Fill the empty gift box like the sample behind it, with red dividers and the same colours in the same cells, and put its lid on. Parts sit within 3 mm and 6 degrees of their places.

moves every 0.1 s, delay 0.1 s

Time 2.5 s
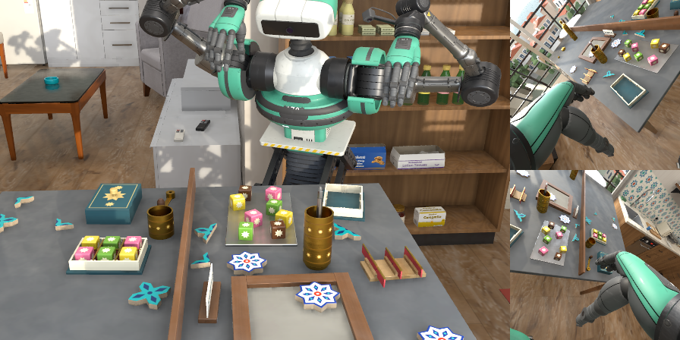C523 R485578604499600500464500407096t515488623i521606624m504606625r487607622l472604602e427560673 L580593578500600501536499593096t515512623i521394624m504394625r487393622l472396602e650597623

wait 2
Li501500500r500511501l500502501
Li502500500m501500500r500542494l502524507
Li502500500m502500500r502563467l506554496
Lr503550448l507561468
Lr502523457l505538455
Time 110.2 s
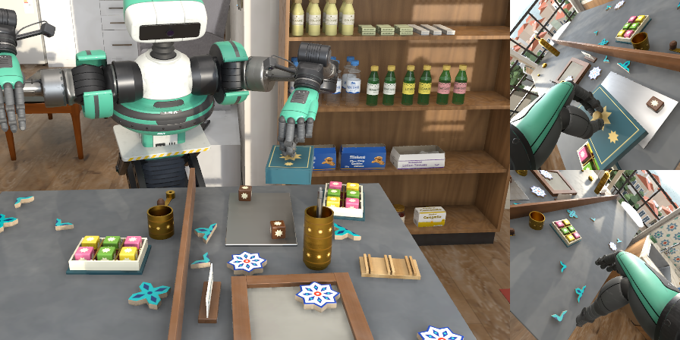C523 R371595543500600500536500407096t515488623i521606624m504606625r487607622l472604602e312599610 L525616547499600500538500593009t515466624i524443626m506442625r490457555l478458551e545597646

L559502501500502500500
L552514501500502500500
L541525501
L524529501t503485495
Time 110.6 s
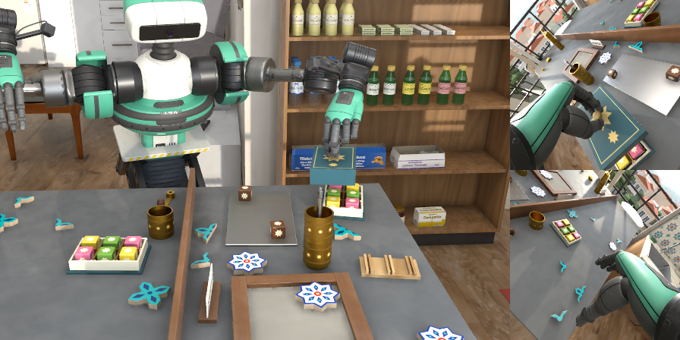C523 R371595543500600500536500407096t515488623i521606624m504606625r487607622l472604602e312599610 L547619547499600500541501591009t515466624i524443626m506442625r490457555l478458551e545599645

L510523500
L502513500
hold
hold
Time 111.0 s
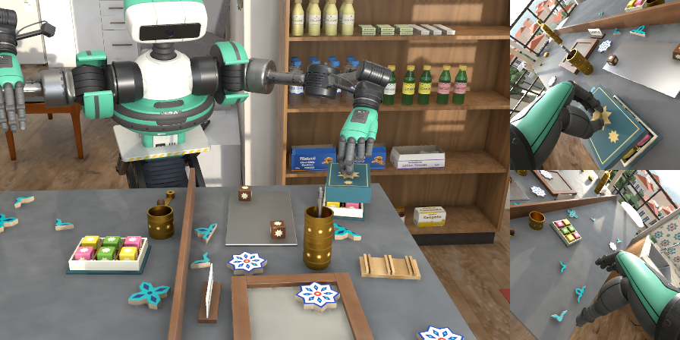C523 R371595543500600500536500407096t515488623i521606624m504606625r487607622l472604602e312599610 L552628547499600500541500591009t515466624i524443626m506442625r490457555l478458551e546602646

hold
hold
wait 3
L497503508499501502500
L495507514499501504500
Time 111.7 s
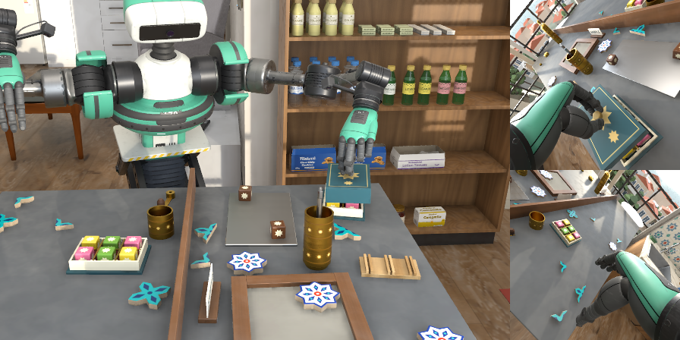C523 R371595543500600500536500407096t515488623i521606624m504606625r487607622l472604602e312599610 L551628548499600500541501591009t515466624i524443626m506442625r490457555l478458551e546602647

L497511512
L499513505
L500514501
L500513500e501502504
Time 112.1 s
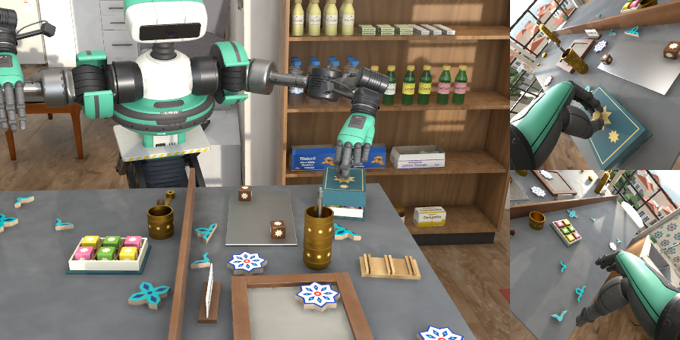C523 R371595543500600500536500407096t515488623i521606624m504606625r487607622l472604602e312599610 L550632551496600499541502591009t516466624i524443626m506442625r490457555l478458551e548605651

L500514500
L500514501
L500510501
L500503500
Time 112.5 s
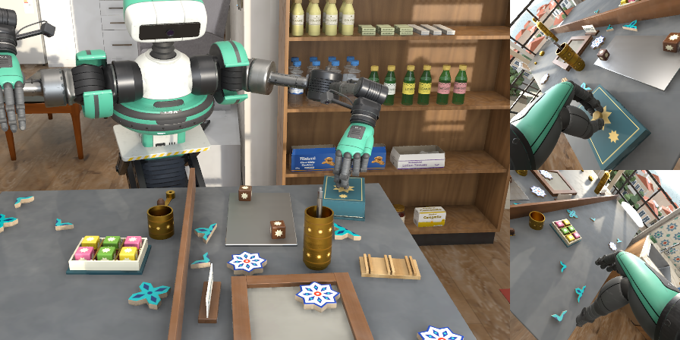C523 R371595543500600500536500407096t515488623i521606624m504606625r487607622l472604602e312598610 L550638551496600499541502591009t516466624i524443626m506442625r490457555l478458551e549607652

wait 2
Lt501492498i499505498m500503499
Lt501500500i500501500m500501500
Lt500501500i500499500m500499500
Lt500501500i500498500m500498500
Lt500502500i500498500m500497500
Lt500502500i500497500m500497500
Lt500508500i499489500m500492500r500501504l500501503
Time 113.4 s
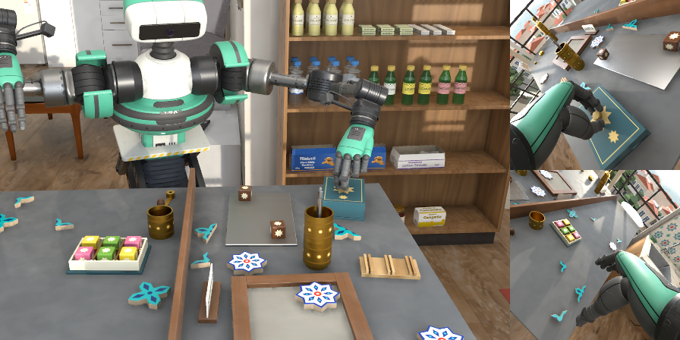C523 R371595543500600500536500407096t515488623i521606624m504606625r487607622l472604602e312599610 L550638551496600499541502591014t515469625i525441626m506439625r490457555l478458551e549607652

Lt500506500i499491499
Lt500503500r500502507l501502506
Lm500499500r500501504l501501503
hold
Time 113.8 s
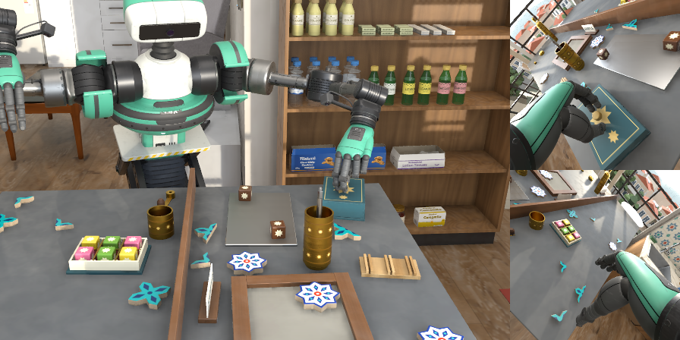C523 R371595543500600500536500407096t515488623i521606624m504606625r487607622l472604602e312599610 L550639551496600499541502591028t515475625i524431625m506431626r490459561l478460555e549607652

Lr500500502l500500502
L500495500i500501500r500501503
L500487500r500500502
L499475501r500500502l500500502
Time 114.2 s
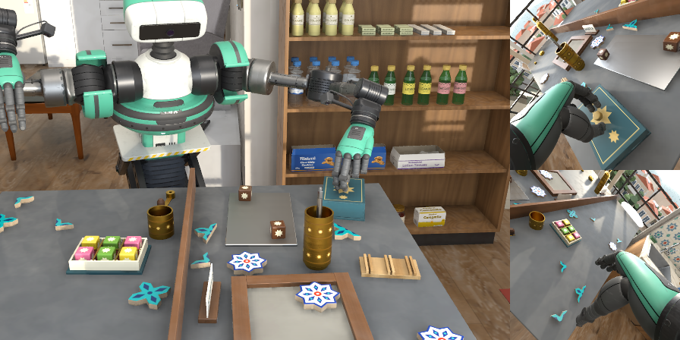C523 R371595543500600500536500407096t515488623i521606624m504606625r487607622l472604602e312599610 L551637551496600499541502591028t515474625i524432625m506432625r490460565l478460558e549607652

L497464503
L495457506
L493455508
L492461508e500483501
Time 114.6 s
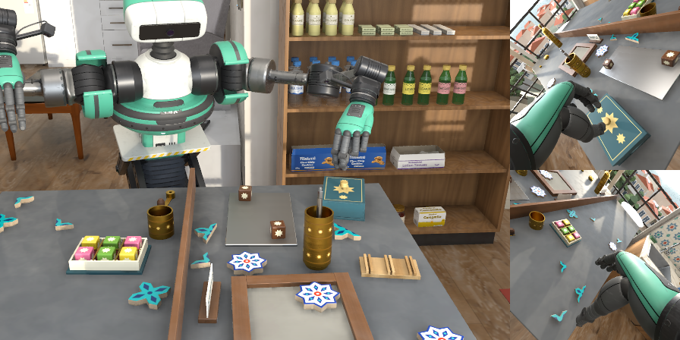C523 R371595543500600500536500407096t515488623i521606624m504606625r487607622l472604602e312599610 L549623553496600499541503591027t515474625i524432625m506432625r490460566l478460559e548603651

L493471506
L497483504
L498492502
L500498501
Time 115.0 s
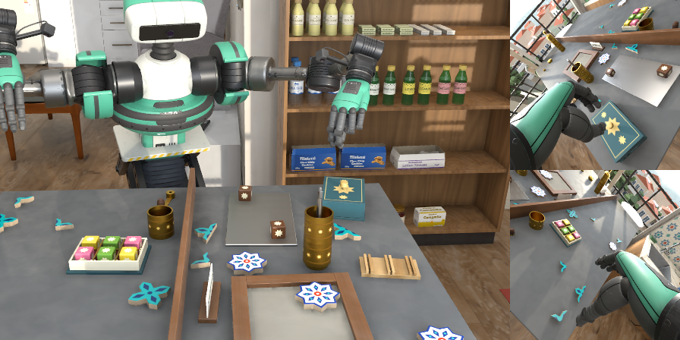C523 R371595543500600500536500407096t515488623i521606624m504606625r487607622l472604602e312599610 L547612555496600499541502591027t515474625i524432625m506432625r490460566l478460559e548597651

Ll501501500
hold
hold
hold
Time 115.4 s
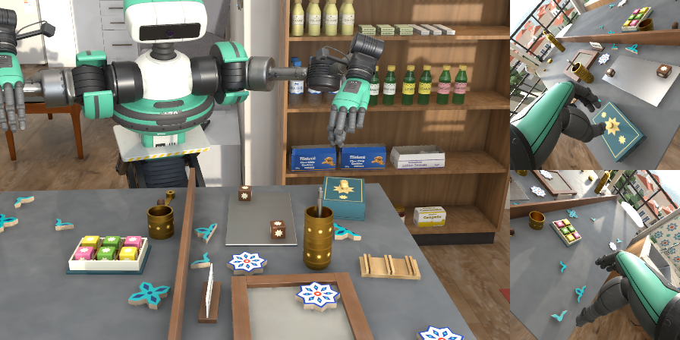C523 R371595543500600500536500407096t515488623i521606624m504606625r487607622l472604602e312599610 L547612555496600499541502591027t515474625i524432625m506432625r490460566l479461559e548597651

hold
hold
hold
hold
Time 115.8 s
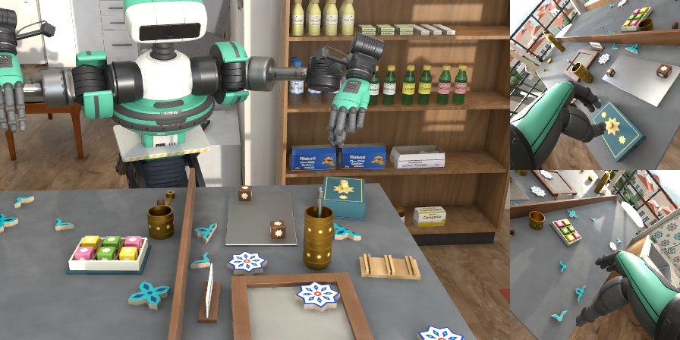C523 R371595543500600500536500407096t515488623i521606624m504606625r487607622l472604602e312599610 L547612555496600499541502591027t515474625i524432625m506432625r490460566l479461559e548597651

hold
hold
hold
hold
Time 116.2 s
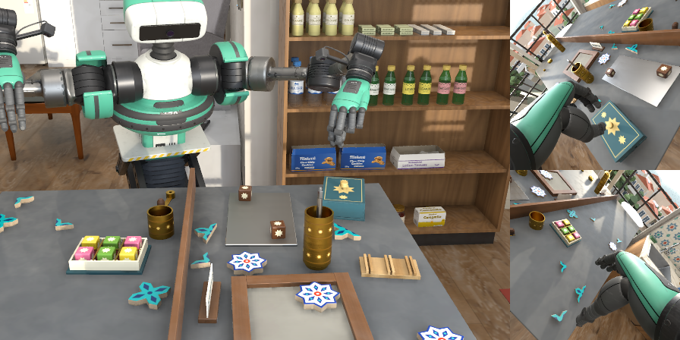C523 R371595543500600500536500407096t515488623i521606624m504606625r487607622l472604602e312599610 L547612555496600499541502591027t515474625i524432625m506432625r490460566l479461559e548597651

done
